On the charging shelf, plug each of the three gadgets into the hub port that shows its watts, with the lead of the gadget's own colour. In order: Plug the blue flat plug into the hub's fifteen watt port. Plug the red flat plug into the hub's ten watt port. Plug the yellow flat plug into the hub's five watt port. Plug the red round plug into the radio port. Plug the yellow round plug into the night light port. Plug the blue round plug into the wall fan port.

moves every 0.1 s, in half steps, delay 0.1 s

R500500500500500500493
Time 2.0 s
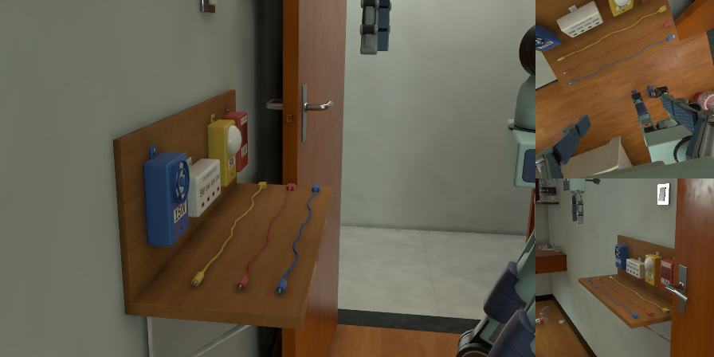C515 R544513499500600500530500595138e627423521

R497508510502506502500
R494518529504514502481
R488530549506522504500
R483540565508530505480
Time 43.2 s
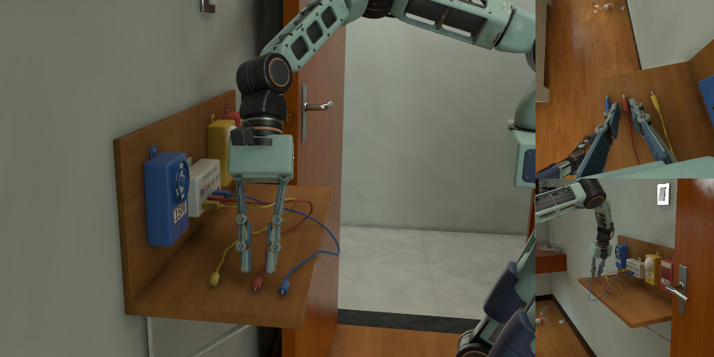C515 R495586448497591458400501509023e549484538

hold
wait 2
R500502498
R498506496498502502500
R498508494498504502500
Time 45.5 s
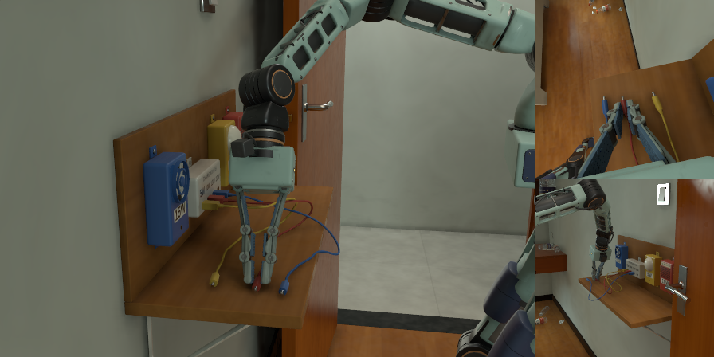C515 R495589446496590458401500511011e548486537

hold
hold
hold
R502482500
R502458502500502500500
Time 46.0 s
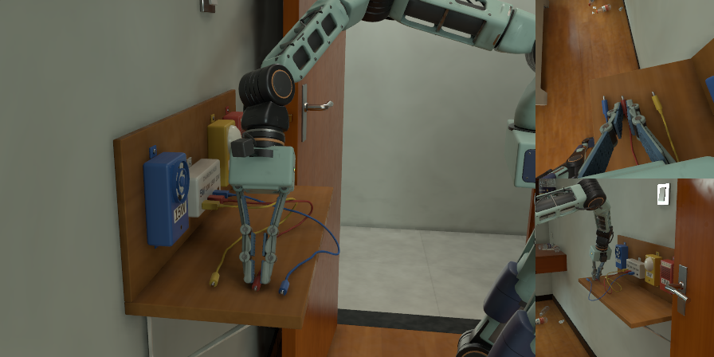C515 R495588446495590457401500511010e548485537

R509432517500510500500
R517416533500520500500
R522408550500528500500
R527412558500532498500
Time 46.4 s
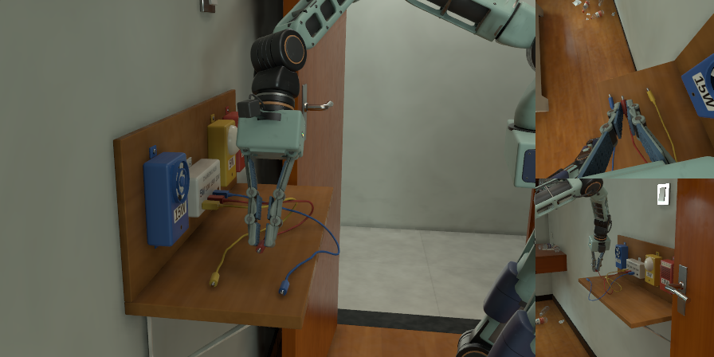C515 R498571453489590458403499524010e557468542

R524430572500534498500
R521448587500536500500
R515468597500538500500e571440537
R512482603500538498500e565452531
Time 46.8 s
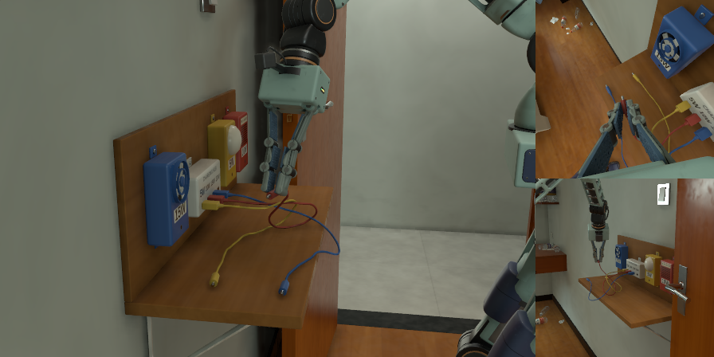C515 R503559471478590463413499549010e573451550

R508494606500538498500e558458524
R506502606500538500500
R506504608500540500500
R508506608500538500500
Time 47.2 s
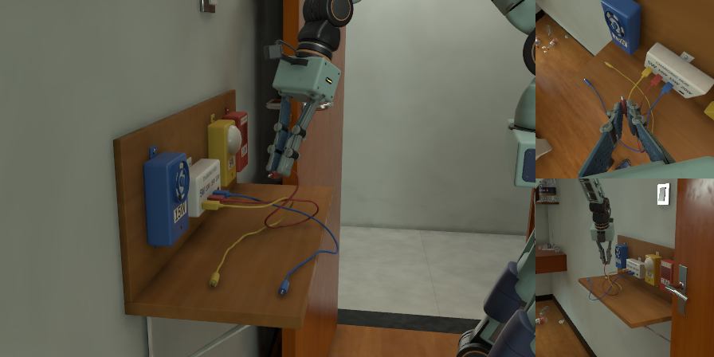C515 R504558494468590470431500572010e585442554

R508506606502538500500
R506506608502538500500
R506504608502538498500
R508504608500540498500
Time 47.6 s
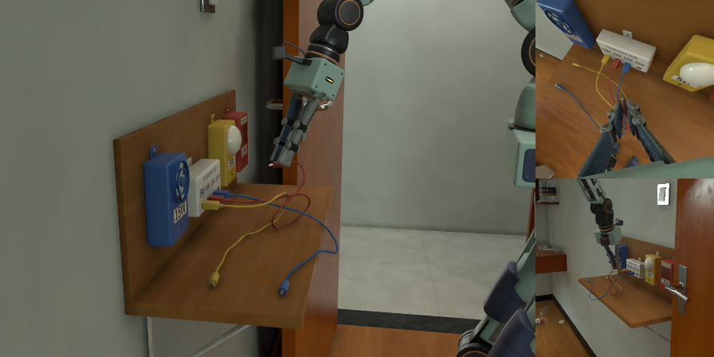C515 R505560514462590479451500587010e592438554

R508506608500538500500
R504506606500538502500
R500512608502540500500
R496516605502540500500
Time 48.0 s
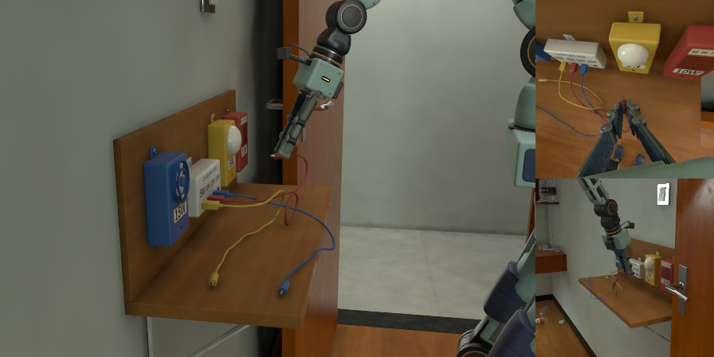C515 R506562541457590492482501598010e598436554

R487524597502538500500
R479532592502538500500
R468538581502534500500
R461536565502528502500
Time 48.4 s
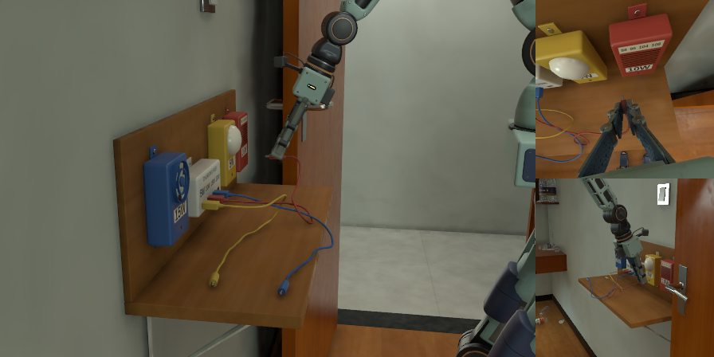C515 R503567559457590503507501600010e593438554

R465524539
R473514514500504500500
R484506501
R492502501
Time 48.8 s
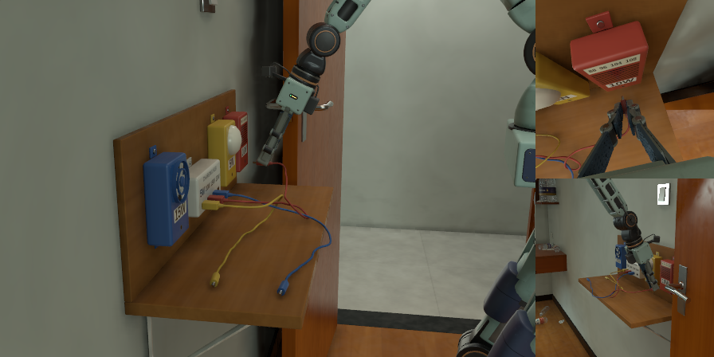C515 R496572566457590507516501599010e584443554

R496500500
hold
hold
hold
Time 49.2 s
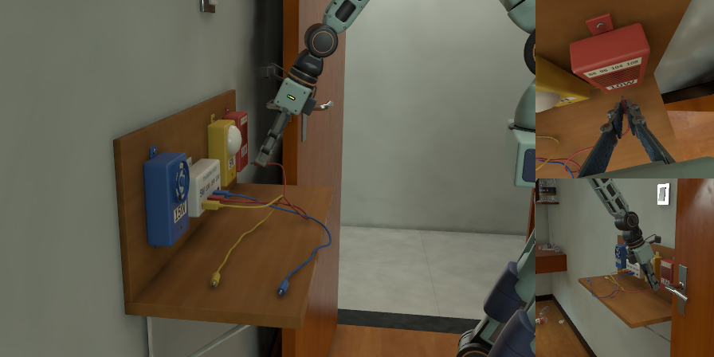C515 R495572566457590507516500599010e584444554

hold
R498500502
R494498506
R493498511502500500500
R493498511
R492500507
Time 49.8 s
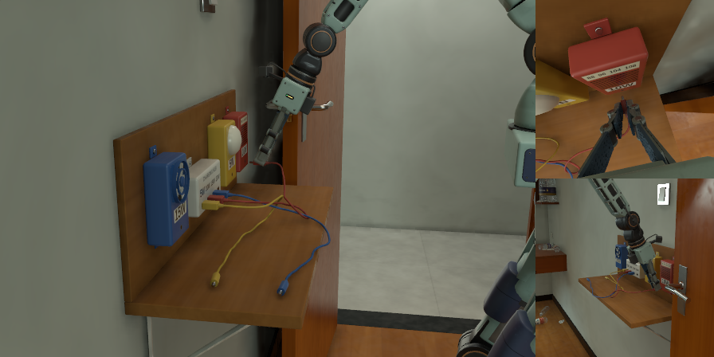C515 R495572567457590507516500599010e584444555

R490500503
R490500501
R488498501
R488498503
